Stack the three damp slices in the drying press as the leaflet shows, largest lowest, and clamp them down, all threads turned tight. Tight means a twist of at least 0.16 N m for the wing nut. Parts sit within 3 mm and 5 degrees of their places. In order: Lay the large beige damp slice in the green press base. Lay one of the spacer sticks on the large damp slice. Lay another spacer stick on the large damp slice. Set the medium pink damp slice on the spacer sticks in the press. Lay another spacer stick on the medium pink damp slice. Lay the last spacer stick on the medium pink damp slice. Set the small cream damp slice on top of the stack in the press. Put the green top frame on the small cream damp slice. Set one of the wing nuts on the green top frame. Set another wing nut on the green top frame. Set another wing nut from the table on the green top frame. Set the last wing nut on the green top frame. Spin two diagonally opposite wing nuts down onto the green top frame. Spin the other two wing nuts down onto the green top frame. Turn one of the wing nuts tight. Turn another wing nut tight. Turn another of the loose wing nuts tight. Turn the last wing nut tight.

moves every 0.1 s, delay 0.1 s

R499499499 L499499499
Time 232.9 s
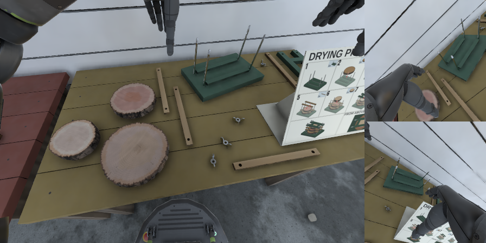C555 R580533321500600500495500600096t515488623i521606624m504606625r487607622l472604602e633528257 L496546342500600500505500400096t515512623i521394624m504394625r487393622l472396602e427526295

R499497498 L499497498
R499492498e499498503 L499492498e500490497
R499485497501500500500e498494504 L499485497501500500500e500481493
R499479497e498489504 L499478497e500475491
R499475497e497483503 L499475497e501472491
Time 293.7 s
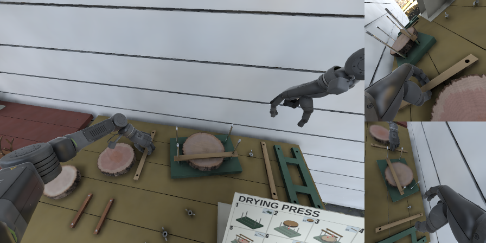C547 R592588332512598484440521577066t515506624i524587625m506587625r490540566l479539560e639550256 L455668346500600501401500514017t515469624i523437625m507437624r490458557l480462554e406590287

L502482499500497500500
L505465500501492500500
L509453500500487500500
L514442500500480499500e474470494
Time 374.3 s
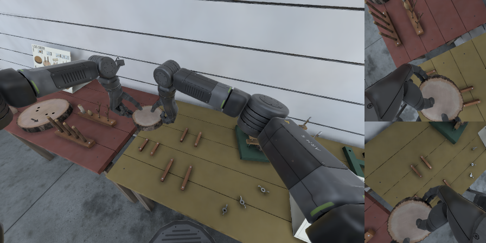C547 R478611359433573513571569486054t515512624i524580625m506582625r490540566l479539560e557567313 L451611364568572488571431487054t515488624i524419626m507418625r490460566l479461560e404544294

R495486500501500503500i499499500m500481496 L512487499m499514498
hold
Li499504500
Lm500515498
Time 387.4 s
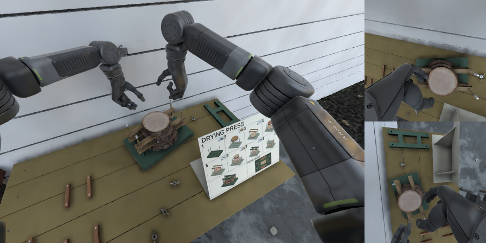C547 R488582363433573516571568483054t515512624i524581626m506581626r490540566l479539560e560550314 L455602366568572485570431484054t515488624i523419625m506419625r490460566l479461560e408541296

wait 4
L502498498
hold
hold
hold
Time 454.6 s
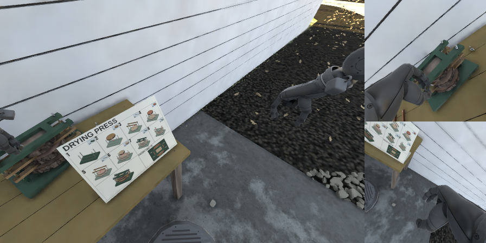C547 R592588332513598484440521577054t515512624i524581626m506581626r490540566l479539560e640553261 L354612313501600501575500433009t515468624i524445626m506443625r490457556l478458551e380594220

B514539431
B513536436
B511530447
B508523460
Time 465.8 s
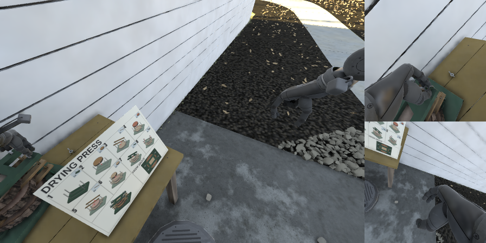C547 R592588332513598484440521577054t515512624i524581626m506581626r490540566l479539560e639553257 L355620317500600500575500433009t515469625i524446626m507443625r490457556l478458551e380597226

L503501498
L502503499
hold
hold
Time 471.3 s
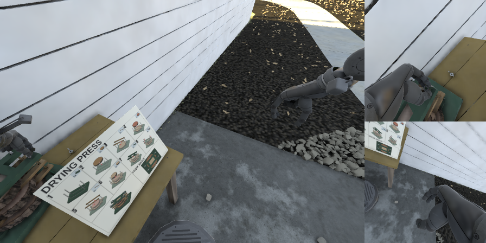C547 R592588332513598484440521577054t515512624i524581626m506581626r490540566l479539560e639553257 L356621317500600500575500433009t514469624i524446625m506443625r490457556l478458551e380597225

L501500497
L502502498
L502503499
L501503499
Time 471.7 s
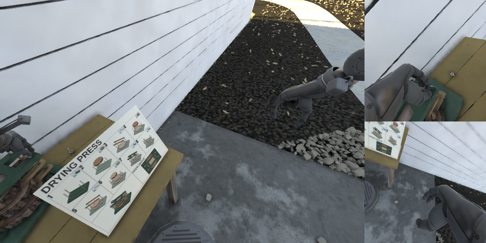C547 R592588332513598484440521577054t515512624i524581626m506581626r490540566l479539560e639553257 L356621316500600500575501433009t514468624i524446625m506443625r490457556l478458551e380597224

Lt503490497i498508497
Lt503488497i498509497m500504498
Lt503487496m500505498
Lt503488497i498510496
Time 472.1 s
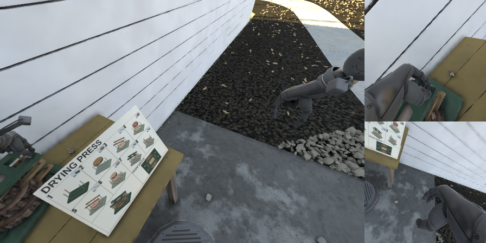C547 R592588332513598484440521577054t515512624i524581626m506581626r490540566l479539560e639553257 L356621316499600500575501433009t514468624i524446625m506443625r490457556l478458551e380597224

hold
L501500500
L501498500
L500494500
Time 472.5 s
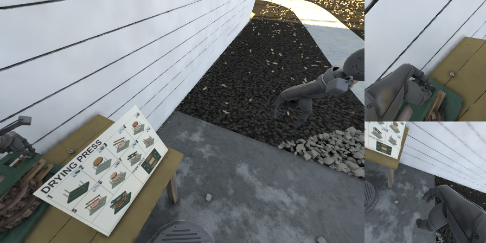C547 R592588332513598484440521577054t515512624i524581626m506581626r490540566l479539560e639553257 L356621316499600500575501433008t515468624i524446625m506443625r490457556l478458551e380597224

L500491500t503489498i497508497m500504499
L500490500t502491498i498507498m500503499
L500493500
L500496500
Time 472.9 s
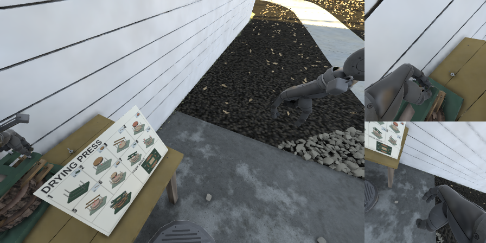C547 R592588332513598484440521577054t515512624i524581626m506581626r490540566l479539560e639553257 L356619316500600500575500433009t514469625i523446626m506443625r490457556l478458551e379596225

Li498507497
hold
hold
L499501500
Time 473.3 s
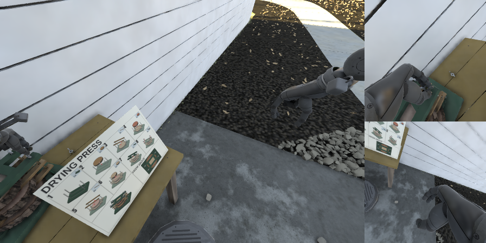C547 R592588332513598484440521577054t515512624i524581626m506581626r490540566l479539560e639553257 L356618316500600500575500433009t514469625i524446626m506443625r490457556l478458551e379596225

L498503500
L499504500
L500504500
L500504500
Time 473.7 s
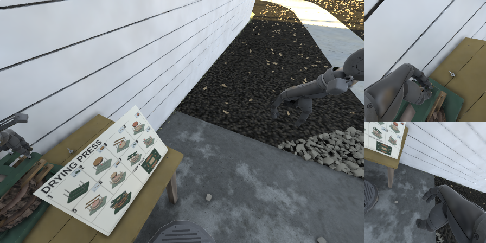C547 R592588332513598484440521577054t515512624i524581626m506581626r490540566l479539560e639553257 L356619316500600500575500433009t514469625i524446625m506443625r490457556l478458551e379596225

L500504500
L500504500
L500503499
L500502499
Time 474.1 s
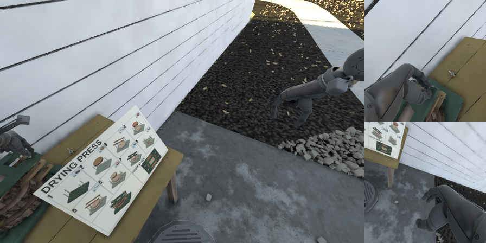C547 R592588332513598484440521577054t515512624i524581626m506581626r490540566l479539560e639553257 L356621316500600500575501433009t514469625i524446625m506443625r490457556l478458551e380597225

Lt503489497i498508497
Lt503488496i498509496m500504498
Lt503487496i498510496m500505498
hold
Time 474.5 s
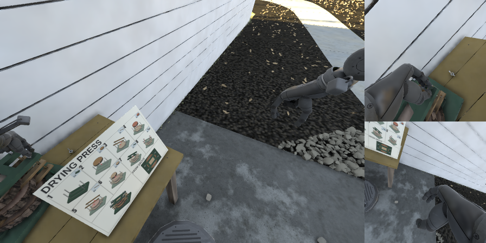C547 R592588332513598484440521577054t515512624i524581626m506581626r490540566l479539560e639553257 L355621316499600500575501433009t515468624i524446626m506443625r490457556l478458551e380597224

L500500500
L500498500
L499497500
L498497501t502492498i498507497m500503499
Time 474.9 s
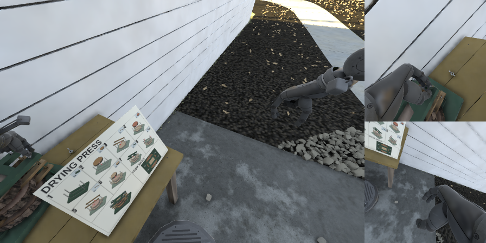C547 R592588332513598484440521577054t515512624i524581626m506581626r490540566l479539560e639553257 L355621316500600500575500433008t515468624i524446625m506443625r490457556l478458551e380597225

L498498501
L498499500
L500499498t502491498
L501499497
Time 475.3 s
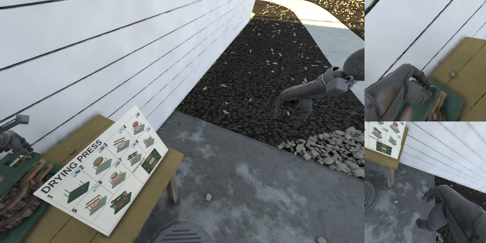C547 R592588332513598484440521577054t515512624i524581626m506581626r490540566l479539560e639553257 L355620316500600500575500433009t515469624i524447625m506443626r490457556l478458551e380597225

L502499497
L503500498
L504499500
L504499501
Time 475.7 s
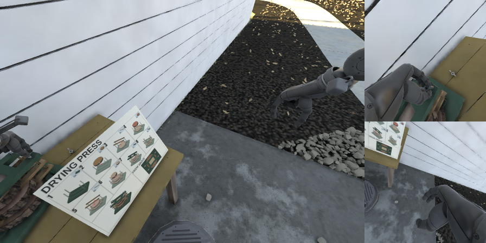C547 R592588332513598484440521577054t515512624i524581626m506581626r490540566l479539560e639553257 L355620315500600500575500433009t515469625i524447625m506443626r490457556l478458551e380597224

L503499502
L501499503
L500499503
L499499503
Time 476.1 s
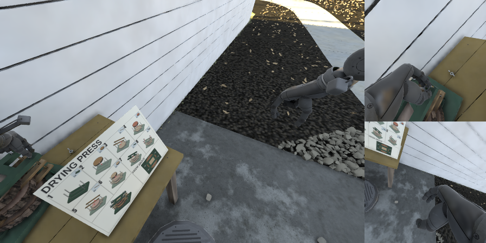C547 R592588332513598484440521577054t515512624i524581626m506581626r490540566l479539560e639553257 L356620316500600500575500433009t515469625i524447625m506443626r490457556l478458551e380597224

L499500502
L498499502
L497499501
L497499500
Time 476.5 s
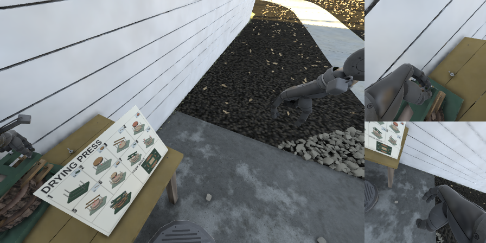C547 R592588332513598484440521577054t515512624i524581626m506581626r490540566l479539560e639553257 L356620317500600500575500433009t515469625i524447625m506443626r490457556l478458551e380597225

L498500498
L501500497
L503501498
L502502499
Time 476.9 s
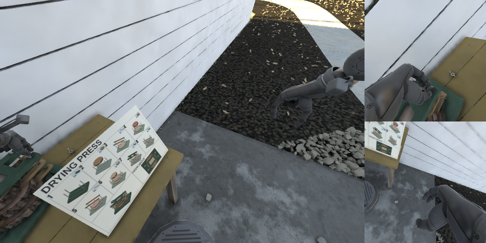C547 R592588332513598484440521577054t515512624i524581626m506581626r490540566l479539560e639553257 L355620316500600500575500433009t515469625i524447625m506443626r490457556l478458551e380597225

L501503499
hold
Lt503489497i497508497m500504498
Lt504488497
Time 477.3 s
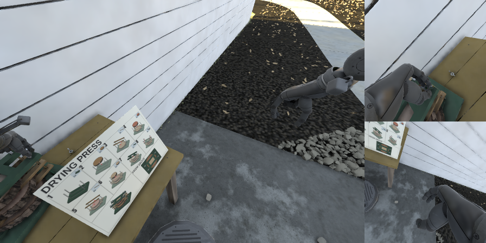C547 R592588332513598484440521577054t515512624i524581626m506581626r490540566l479539560e639553257 L355621316499600501575501433009t515468624i524446625m506443626r490457556l478458551e380597224

Lt504486496i497509497m500505498
L500501500t503487496
L500499500
L500497500i498511496
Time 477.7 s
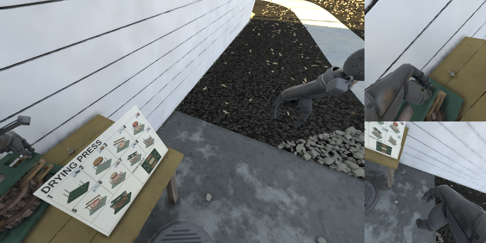C547 R592588332513598484440521577054t515512624i524581626m506581626r490540566l479539560e639553257 L355621316499600500575501433009t516468624i524445626m506443625r490457556l478458551e380597224

L500493500
L500490500
L500490500
L501493500t502491498i497507497m500503499
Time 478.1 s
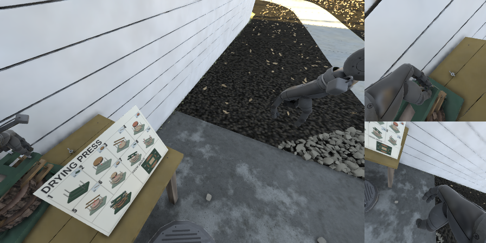C547 R592588332513598484440521577054t515512624i524581626m506581626r490540566l479539560e639553257 L355619316500600500575500434008t515468624i524446626m506443625r490457556l478458551e380596225

L501496500
Lm500503498
hold
hold
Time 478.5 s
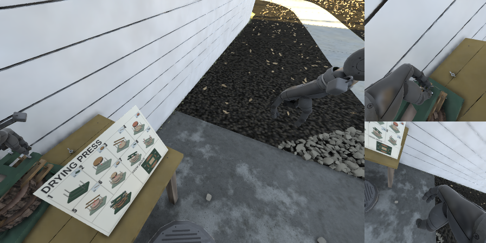C547 R592588332513598484440521577054t515512624i524581626m506581626r490540566l479539560e639553257 L356617316500600500575500433009t515469625i523446626m506443625r490457556l478458551e379596225

L501502500
L502505500
L502506500
L501505501
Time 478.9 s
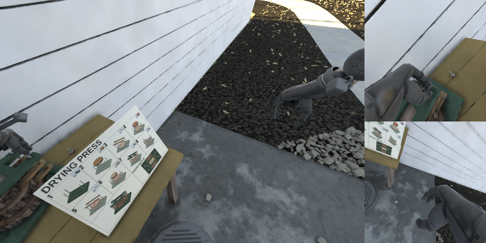C547 R592588332513598484440521577054t515512624i524581626m506581626r490540566l479539560e639553257 L356618316500600500575500433009t515469625i523446626m506443625r490457556l478458551e380596225

L500504500
L500503500
L500503500
L500503500
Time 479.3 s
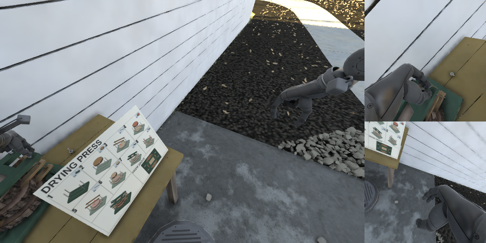C547 R592588332513598484440521577054t515512624i524581626m506581626r490540566l479539560e639553257 L356620316500600500575500433009t515469625i523446626m506443625r490457556l478458551e380597225

L500502500
hold
L500501500t502488497i499508497
Lt502487496
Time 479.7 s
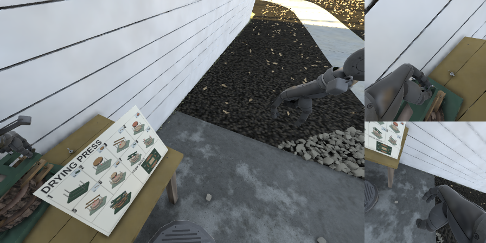C547 R592588332513598484440521577054t515512624i524581626m506581626r490540566l479539560e639553257 L356621316500600500575501433009t515469625i523446626m506443625r490457556l478458551e380597225

Lt502486495i498509496m500504499
L500502500t502486496
L500504500
L500506500
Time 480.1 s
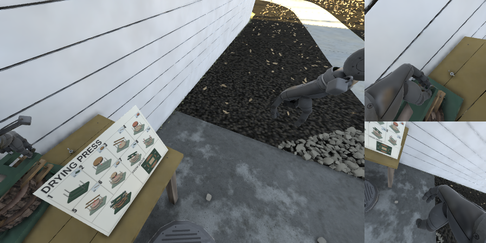C547 R592588332513598484440521577054t515512624i524581626m506581626r490540566l479539560e639553257 L356621316499600500575501433009t515468624i524446625m507443625r490457556l478458551e380598225

L500507500
L500507499499508499500
L500506499499521499500
L499504499499534500500
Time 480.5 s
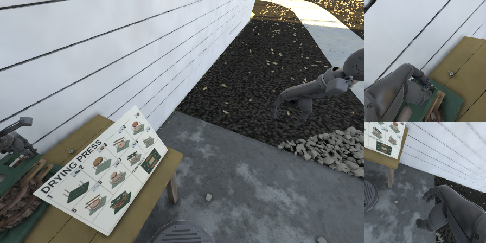C547 R592588332513598484440521577054t515512624i524581626m506581626r490540566l479539560e639553257 L356622316500600500572500431009t515468624i524446625m507442625r490457556l478458551e380598224

L499502499500544500500
L500499499501550500500t501489497i498509497m499506498
L500498499501552500500
L499499500500553500500t499492498i498509497
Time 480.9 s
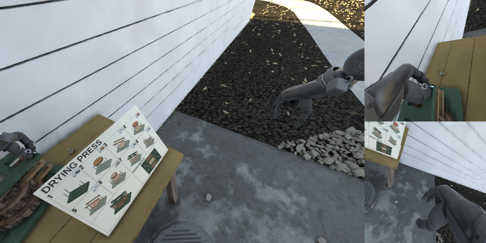C547 R592588332513598484440521577054t515512624i524581626m506581626r490540566l479539560e639553257 L357624316500600499526499403000t516463623i523449624m506447624r490457556l478458551e378594219

L498499500500552500500t498491497i498510496
L498499500501552500500
L497499500501550500500
L496498501501542500500t495490497
